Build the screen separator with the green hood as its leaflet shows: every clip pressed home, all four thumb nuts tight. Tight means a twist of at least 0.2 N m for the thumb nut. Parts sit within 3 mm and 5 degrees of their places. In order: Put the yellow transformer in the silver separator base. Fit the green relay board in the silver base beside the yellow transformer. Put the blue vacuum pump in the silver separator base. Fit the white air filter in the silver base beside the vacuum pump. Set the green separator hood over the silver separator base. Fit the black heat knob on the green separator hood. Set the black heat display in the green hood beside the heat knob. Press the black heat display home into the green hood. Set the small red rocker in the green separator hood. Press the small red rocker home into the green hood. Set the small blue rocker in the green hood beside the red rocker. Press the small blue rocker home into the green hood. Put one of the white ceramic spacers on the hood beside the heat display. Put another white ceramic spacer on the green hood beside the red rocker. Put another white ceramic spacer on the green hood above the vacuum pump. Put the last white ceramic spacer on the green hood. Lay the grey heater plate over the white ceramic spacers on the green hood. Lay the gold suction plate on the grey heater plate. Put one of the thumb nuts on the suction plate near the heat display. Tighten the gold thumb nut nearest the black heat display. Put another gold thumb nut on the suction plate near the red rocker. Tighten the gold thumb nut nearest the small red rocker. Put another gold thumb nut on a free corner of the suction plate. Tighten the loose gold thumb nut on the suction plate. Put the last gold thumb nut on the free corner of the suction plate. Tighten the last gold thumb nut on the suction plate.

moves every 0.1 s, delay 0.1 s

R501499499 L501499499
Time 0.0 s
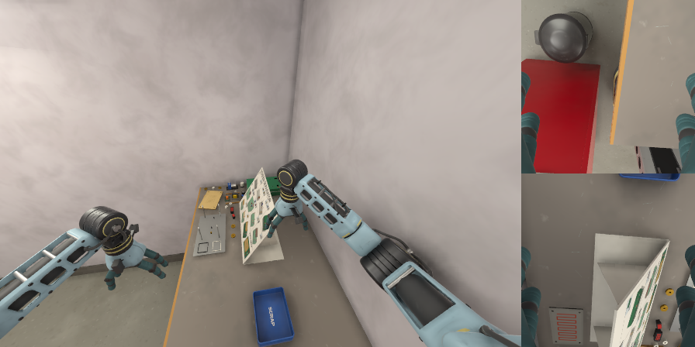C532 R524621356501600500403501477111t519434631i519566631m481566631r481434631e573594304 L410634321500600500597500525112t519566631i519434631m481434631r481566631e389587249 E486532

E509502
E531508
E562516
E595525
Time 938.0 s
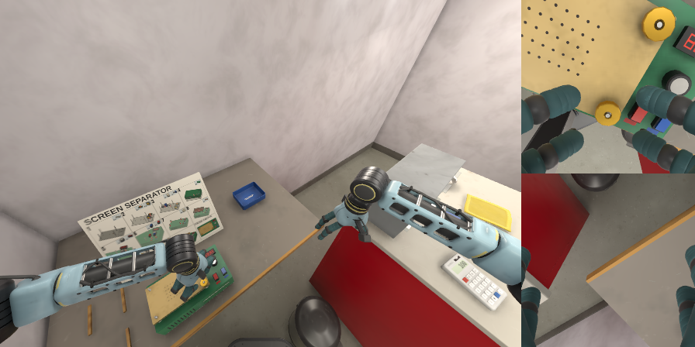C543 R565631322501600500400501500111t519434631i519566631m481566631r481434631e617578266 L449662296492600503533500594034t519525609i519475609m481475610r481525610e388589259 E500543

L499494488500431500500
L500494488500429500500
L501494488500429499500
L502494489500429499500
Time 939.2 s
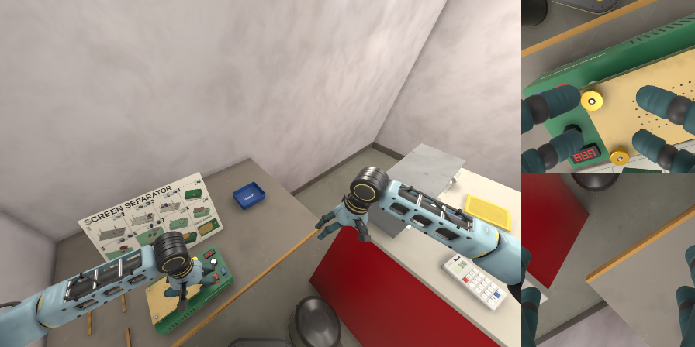C543 R565631322500600500400500500111t519434631i519566631m481566631r481434631e617578266 L451657290503600494411500455034t519525609i519475609m481475610r481525610e388595248 E500543

L497499505500429501500
L494499506500429501500
L491499506500429501500
L488500506501429501500
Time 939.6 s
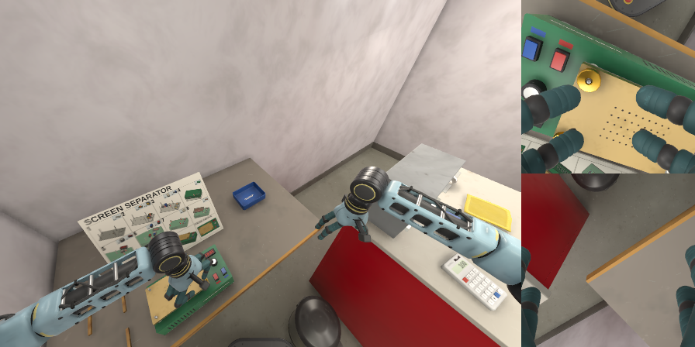C543 R565631322500600500400500500111t519434631i519566631m481566631r481434631e617578266 L449657292506600497470499405034t519525609i519475609m481475610r481525610e389597243 E500543

L485501506501431501500
L485501505501440501500
L488501504500453501500
L492501502500470501500
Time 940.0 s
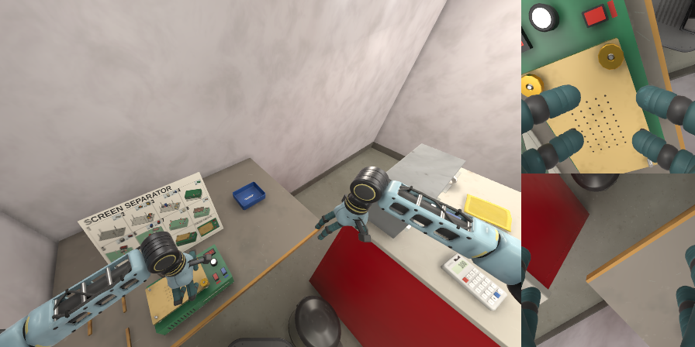C543 R565631322500600500400500500111t519434631i519566631m481566631r481434631e617578266 L445657294505600502542500409034t519525609i519475609m481475610r481525610e390599238 E500543

hold
hold
hold
hold
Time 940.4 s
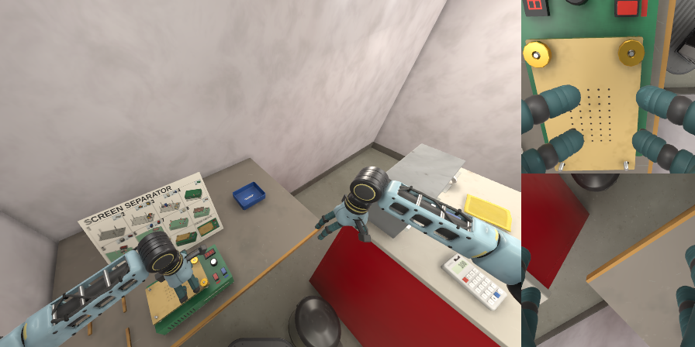C543 R565631322501600500400501500111t519434631i519566631m481566631r481434631e617578266 L443658295504600503558500419034t519525609i519475609m481475610r481525610e390600237 E500543

hold
L499499499
L497499499500499500500 B499499498
L494499499 B498498495
L491500498500498500500 B497496492
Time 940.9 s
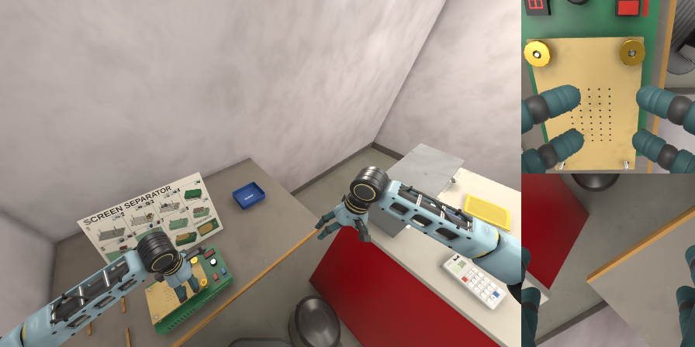C543 R565631322501600500400501500111t519434631i519566631m481566631r481434631e618578266 L443658295504600503559500419034t519525609i519475609m481475610r481525610e390600236 E500543

L488500497500498500500 B496495489
L485499498501497500500 B495494487
L482499498501496500500 B494494485
L479499497500495500500 B493493483
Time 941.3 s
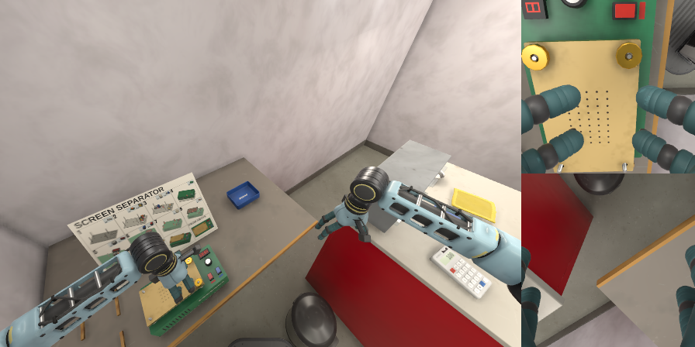C543 R565631322501600500400501500111t519434631i519566631m481566631r481434631e617578266 L439658294504600503561500421034t519525609i519475609m481475610r481525610e388597235 E500543

L476500497500495500500 B492492481
L474500496500495500500 B492491479
L472500496500495500500 B491490478
L471499495500494500500 B491490478
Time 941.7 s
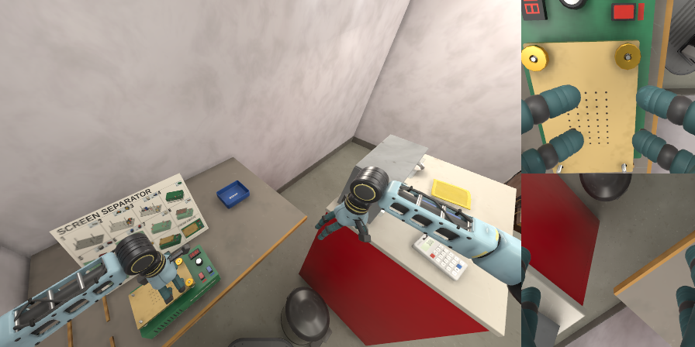C543 R565631322501600500400501500111t519434631i519566631m481566631r481434631e618578266 L430658294504600503566500425034t519525609i519475609m481475610r481525610e383589231 E500543

L470499494500494501500 B491490477
L470499494500494501500 B491490477
L470500494500494501500 B490490477
L470500493500494500500 B490490477
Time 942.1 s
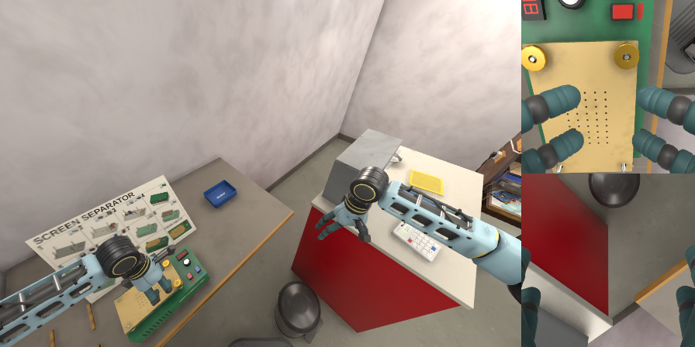C543 R565631322500600500400500500111t519434631i519566631m481566631r481434631e618578266 L420658292504600503571500429034t519525609i519475609m481475610r481525610e379580229 E500543

L471499492500494500500 B491491478
L473499492500494500500 B492491479
L474499493500494500500 B492491480
L476500493500495501500 B493492482
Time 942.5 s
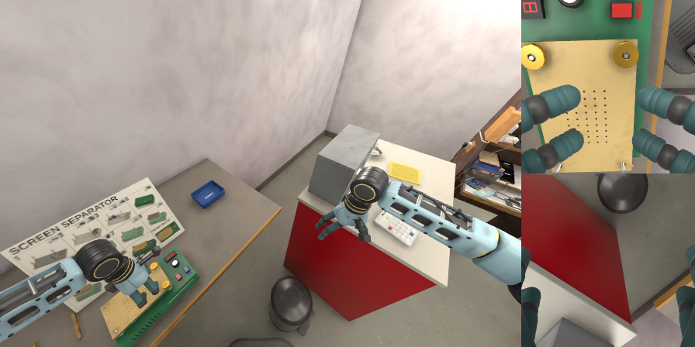C543 R565631322500600500400500500111t519434631i519566631m481566631r481434631e618578266 L411658290504600504576499434034t519525609i519475609m481475610r481525610e378576224 E500543

L478500493500496501500 B494493484
L480500493500496501500 B494494486
L483500494 B495495488
L487500494500497500500 B496496491
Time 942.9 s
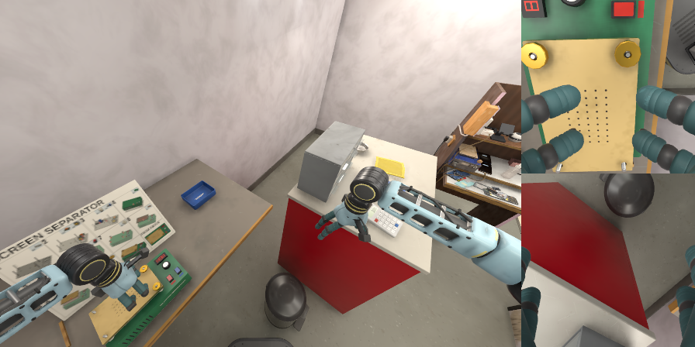C543 R565631322500600500400500500111t519434631i519566631m481566631r481434631e617578266 L405658288504600504578500438034t519525609i519475609m481475610r481525610e379577218 E500543

L490500496 B497497493
L493500497
L496499498500499501500
hold
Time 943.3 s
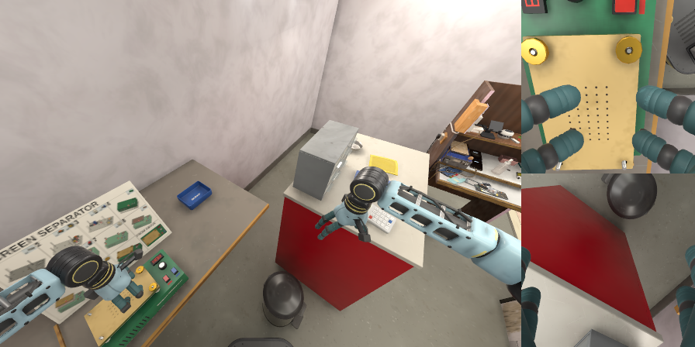C543 R565631322500600500400500500111t519434631i519566631m481566631r481434631e617578266 L402658288504600504580500439034t519525609i519475609m481475610r481525610e380577216 E500543

hold
hold
hold
hold
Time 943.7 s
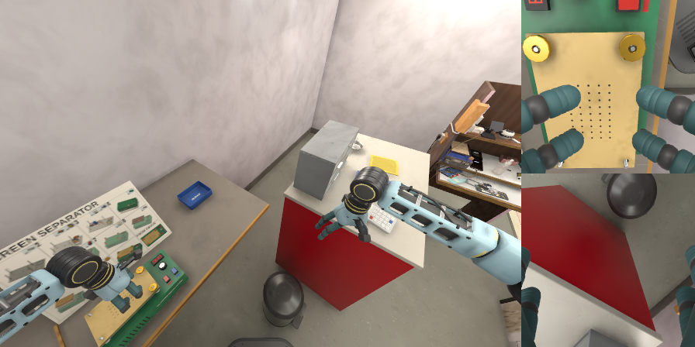C543 R565631322501600500400501500111t519434631i519566631m481566631r481434631e618578266 L402658287503600504580500440034t519525609i519475609m481475610r481525610e381577216 E500543

hold
hold
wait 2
L499499499
L491498503501500501500
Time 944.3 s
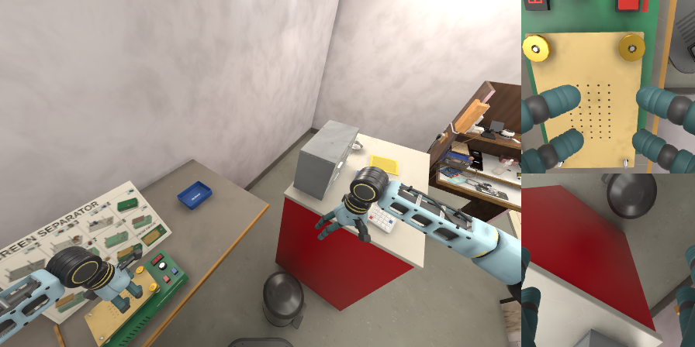C543 R565631322501600500400501500111t519434631i519566631m481566631r481434631e618578266 L402658287503600504580500440034t519525609i519475609m481475610r481525610e380577216 E500543

L472496510504501504500e504506495
L442492517507502509500e508513490
L409487516509502513500e514520484
L380483502507501516500e520527480
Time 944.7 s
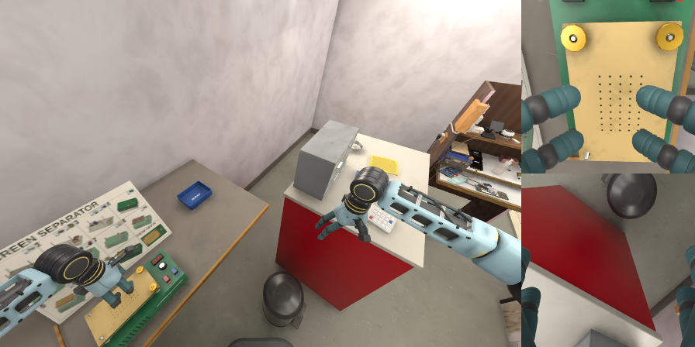C543 R565631322500600500400500500111t519434631i519566631m481566631r481434631e617578266 L390656291498600508579507439034t519525609i519475609m481475610r481525610e381579214 E500543

L362484474504500517500e526533479
L359493437499498515500e532537478
L375508399494496510500e537539480
L406527369491496502500e541540483
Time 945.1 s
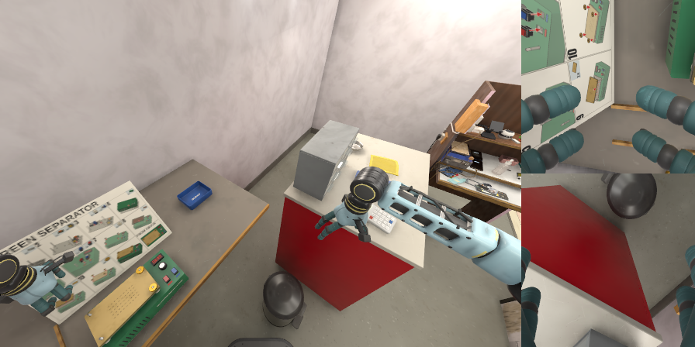C543 R565631322501600500400501500111t519434631i519566631m481566631r481434631e618578266 L347652283482598513576522439034t519525609i519475609m481475610r481525610e389588208 E500543

L445544355489496494500e542538487
L484556359490498489500e541534491
L513558379493499486500e537528494
L527550408495500487500e530521496
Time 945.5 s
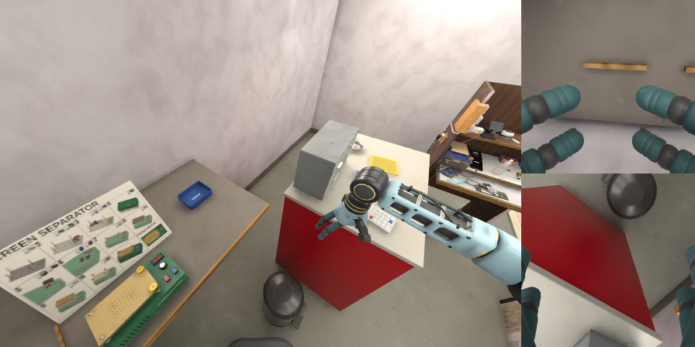C543 R565631322501600500400501500111t519434631i519566631m481566631r481434631e618578266 L329665240489599504579511440034t519525609i519475609m481475610r481525610e402600204 E500543

L526535441497500490500
L517519469
L508508487
hold
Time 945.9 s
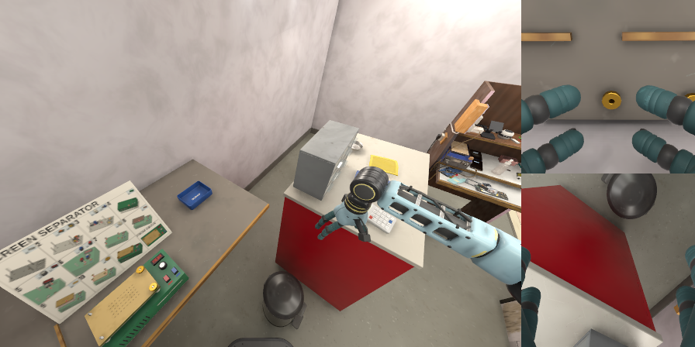C543 R565631322501600500400501500111t519434631i519566631m481566631r481434631e617578266 L336676220500600501580500440034t519525609i519475609m481475610r481525610e409605203 E500543

hold
hold
hold
hold
hold
L501500499
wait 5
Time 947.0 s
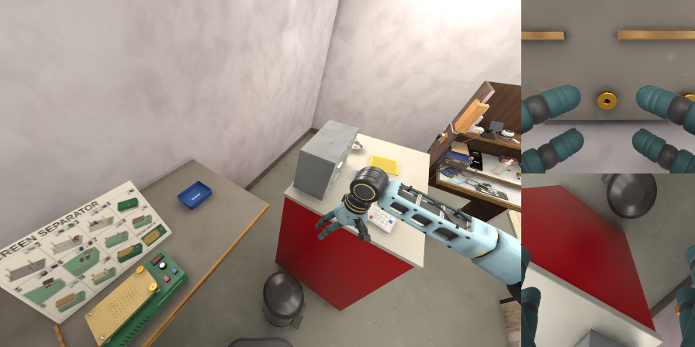C543 R565631322501600500400501500111t519434631i519566631m481566631r481434631e618578266 L336676220500600500580500440034t519525609i519475609m481475610r481525610e409606202 E500543

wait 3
L499507498
L498515496
L497521495
L496523495501500500500
L496523494
